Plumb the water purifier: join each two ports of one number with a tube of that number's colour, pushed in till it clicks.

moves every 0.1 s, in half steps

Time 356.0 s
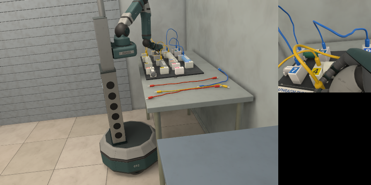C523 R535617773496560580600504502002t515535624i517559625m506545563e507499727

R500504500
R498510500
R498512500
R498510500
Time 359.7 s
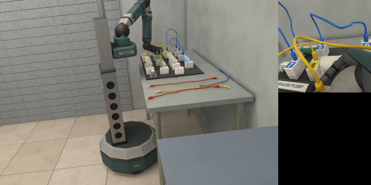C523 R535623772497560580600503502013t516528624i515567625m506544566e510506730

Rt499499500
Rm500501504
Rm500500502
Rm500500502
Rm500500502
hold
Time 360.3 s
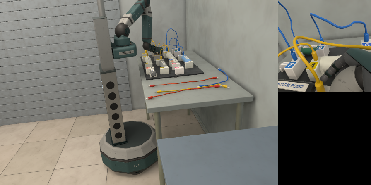C523 R535623772497560580600503502014t516526624i516568625m507543573e510506730

hold
R501484482500504500500
R504466463500508500500
R525442451500512500500
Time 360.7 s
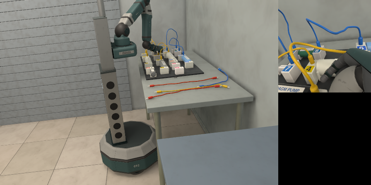C523 R535619767500560580600503498014t516526624i516568625m507543574e510502727

R549428450500518500500
R572428444500522500500
R585438434498526500500t499503500i499496500
R586458417496528499500t500506499i500493499
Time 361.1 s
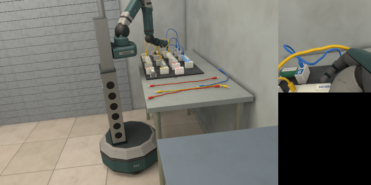C523 R550605755512560579598503482012t515528624i515566625m507543574e507489712

R580474404492528499500t500502500i500497500
R574488395490526500500t500508498i501492498m500500499
R570492392488526500500t500498501i500501501m500500501
R567488388488524500500t501506499i501494498m500500499
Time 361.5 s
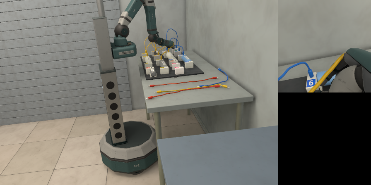C523 R562607734527565571593502463004t515532623i516559624m507543574e511487700

R502500498502498500500t500496501i499507501m499500501 B500500500
R501490506501494504500i499508502 B500500498
R499480504i498511502m499501502
Ri499509502
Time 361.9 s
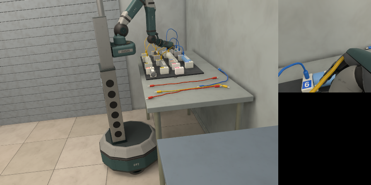C523 R561608735532564570591499459010t515529624i515564625m506544574e515489698

R508488485
hold
hold
R512502476500498500500t500501500i500502499 B500500500
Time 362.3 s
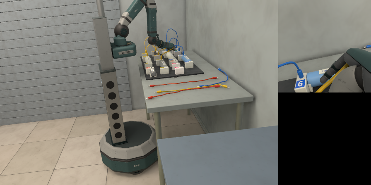C523 R562610730531564570591500459012t515529624i515568626m506544575e516490699

hold
R506486509i500499499
Ri500497500
R489500522i500497500m500499499
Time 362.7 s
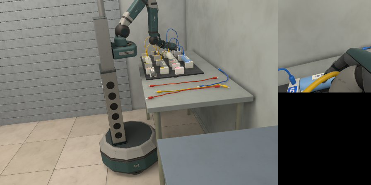C523 R565608725532563571591500459011t515529624i515566625m506544575e517490697

R488504538i500497500
R492504526
R496500503t500501501
R498500500
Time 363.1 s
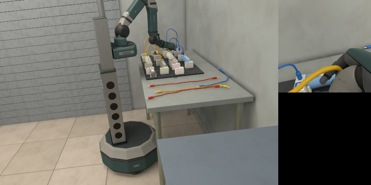C523 R563609729529564571592501461008t515530625i515564625m506543574e515489699

hold
hold
R501500496
Rt499499499
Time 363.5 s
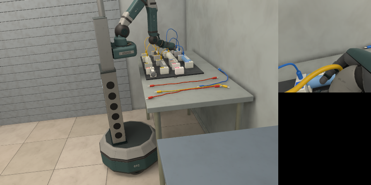C523 R563609729529564571592501461008t515531625i515564625m506543574e515489699

R500500500
R498498500499500504500t499487499i499510500
R497498505494498511500t500472499i500522500
R498498511491496518500t500459497i499531500
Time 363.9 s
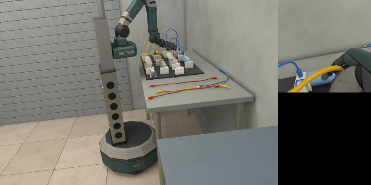C523 R563609730525567569592505462035t515512624i515580626m506543574e514488699

R500498514487496522500t500463496i500522500
R500498512487496522500t500475494i500511499
R495498507489496520500t500493498
R490498504492496515500t500503501
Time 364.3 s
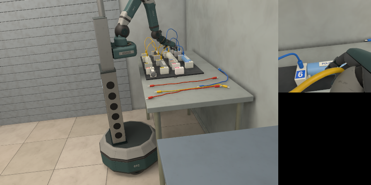C523 R562609732513575564592515464072t515483620i515596625m506543574e507483697

R488498502494498511500t500508503
R486498500494498511500t500509502
R486500498494498511500t501508502
R486500500493498509500t500507502
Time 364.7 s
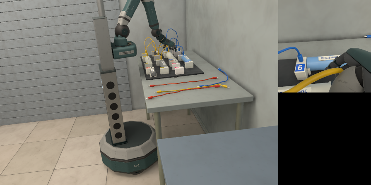C523 R559609731506579561591521464062t515493623i515597625m506543574e504480696

R488500500495498509500
R488498500495498509500t500503501
R486498500494498511500
R486500500494498511500
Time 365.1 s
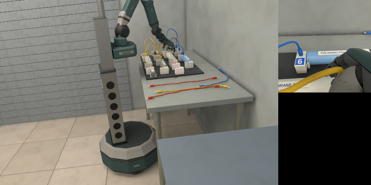C523 R556609731499581559590526465059t515496625i515597625m506543574e501478695

R488500500494498511500
R489496498494498511500
R493492493494498511500
R498486486495502509500
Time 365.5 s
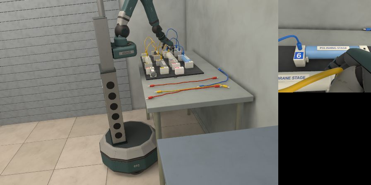C523 R553608730493583555588531465059t515496625i515597625m506543574e498477694

R503482483497504507500
R505480481498506502500
R507480479
R509480478498506500500
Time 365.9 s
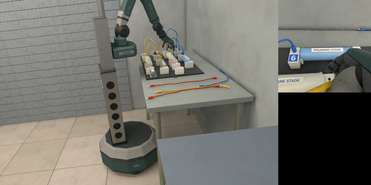C523 R555604726493584554586532461059t515496625i515597625m506543574e494475691

R509480480500506502500
R509480480500506502500
R509480478498506502500
R509478478500506502500
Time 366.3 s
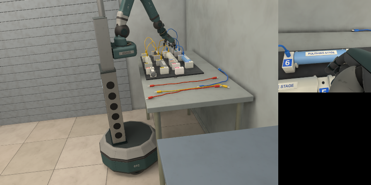C523 R556600722495584554584533457059t515496625i515597625m506543574e491473688

R509480480500506502500
R509480480500506500500
R509480480498506500500
R509480478498506502500
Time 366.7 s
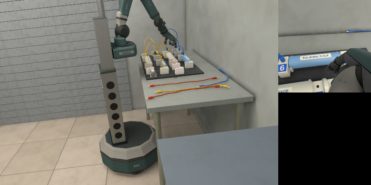C523 R558596718496584554582534454059t515496625i515597625m506543574e487471685

R509480478498506502500
R508484485
R505490491500502500500
hold
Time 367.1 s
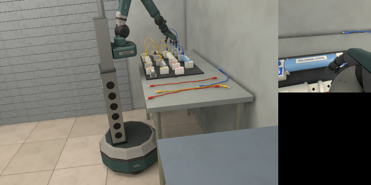C523 R559593716497584554580534451059t515496625i515597625m506543574e485470683

hold
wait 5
R509494470500508500500t500511500i500488500
R519488440500516500500
R527484419500522498500t500510500i500488500
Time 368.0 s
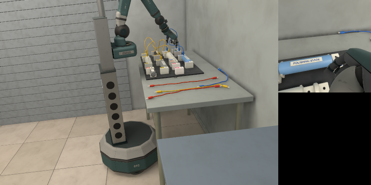C523 R561592710500584554578534447046t515505625i515587625m506543574e484470682

R536484407500524498500t500510500i500488500
R546488397497524496500t500510500i500488500
R553494388495524495500t500509500i500488500
R560498381495522493500t500509500i500488500
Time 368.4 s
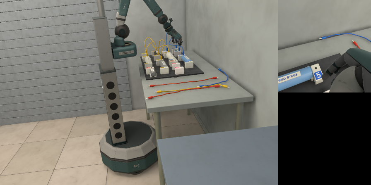C523 R570590691511584552569532435027t515516625i515573625m506543574e485470678

R565498378493520493500t500509500i500495500
R567500376493518493500t500510500i500495500
R569500375491516493500t500503499i500494499
R569502373491514493500t501512497i502483496m500501498
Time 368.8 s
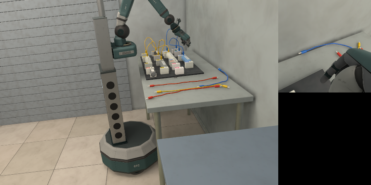C523 R584589668521586547561526425013t515526625i515565625m506543574e494473672

R567500376491512493500t500504499i500496499m500501500
R567500376491512493500t501512497i502492497m500500498
R567500376491510493500t499498501i499508502m500500502
R567504376489508494500
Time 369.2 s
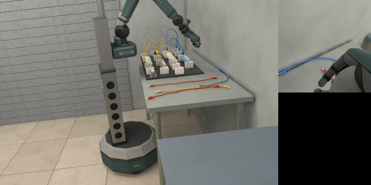C523 R598589644528588539555519419000t516535622i517556623m506544573e504479664

R567508378489508494500
R564518382489506494500
R561528389489504496500
R556542398491504495500
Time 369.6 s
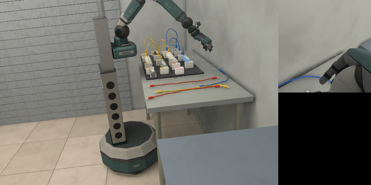C523 R612593620532589532553511416009t515529624i516563625m506544575e514489654

R554552406491504495500
R547564415491502495500
R541572427493502497500
R533580438493502497500
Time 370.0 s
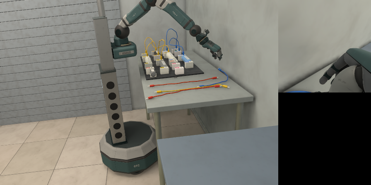C523 R622605603534590527551506414009t515529624i516563625m506544575e524503644

R528584447
R527586453493500497500
R525584455
R524580458496500499500
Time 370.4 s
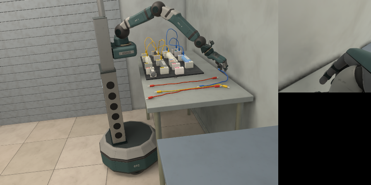C523 R628621593535591524551503414009t515529624i516563625m506544575e531520638

R520568462496500499500
R513544478
hold
hold
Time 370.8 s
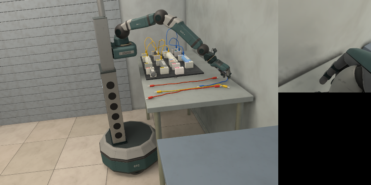C523 R631631588535591522551501414009t515529624i516563625m506544575e534531635

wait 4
R498500500
hold
hold
hold
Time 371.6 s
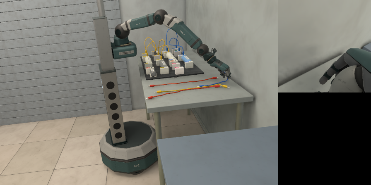C523 R630631588535591522551501414009t515529624i516563625m506544575e534531635

R489514510
R479528520
R477536522
R484536517
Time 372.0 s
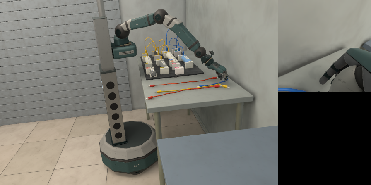C523 R627636591536591522551501414009t515529624i516563625m506544575e534530635

R491534509
R496528503500500500500
hold
R500504500
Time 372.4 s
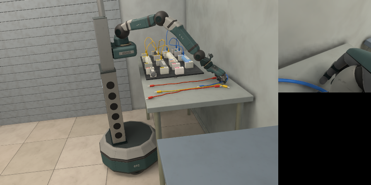C523 R626641592536591522551501414009t515529624i516563625m506544575e535533635

Rt500504500i500496500
hold
Rt500504500i500495500
Rt500504500i501495500
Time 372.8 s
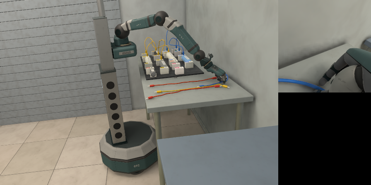C523 R626641592536591522551501414004t516533624i516559626m506544575e535533635

Rt500504500i501495500
Rt499504500i500495500
Rt499504500i500495500
Rt499505500i500495499
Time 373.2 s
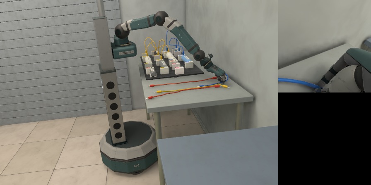C523 R626640592536591522551501414000t516535625i516554626m506544575e535533635

Rt499506500i501494499
Rt499507499i501493498
Rt499509499
Rt500508498i501494498m500500499
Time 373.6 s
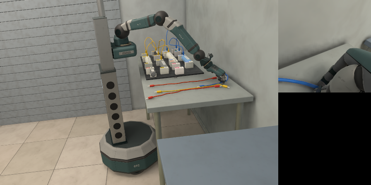C523 R626640592536591522551501414000t516537626i516555626m506544575e535533635

Rt500512496i502489496m500500497
Rt501516494i503484494
Ri503483494m500500497
R500504498m500500497
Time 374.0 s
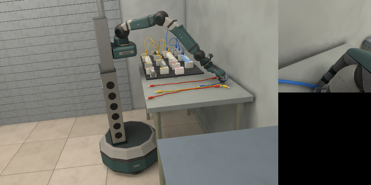C523 R626640592536591522551501414000t516538625i517554626m506544571e535533635

Rm500500497
Rm500500497
Rm500500497
Rm500500497
Rm501500497
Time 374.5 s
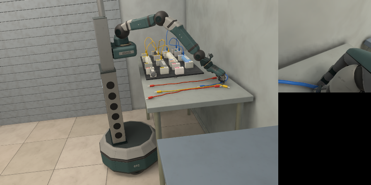C523 R626640592536591522551501414000t516537625i517554626m506544567e535533635

Rm501500497
hold
Rm500501498
hold
R500502500
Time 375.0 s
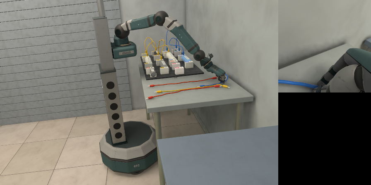C523 R626640592536591522551501414000t516537625i517554626m507545563e535533635

R500494500
R498482500
R488470500t500515495i502486495
R479466497500502500500t500511497i501490497
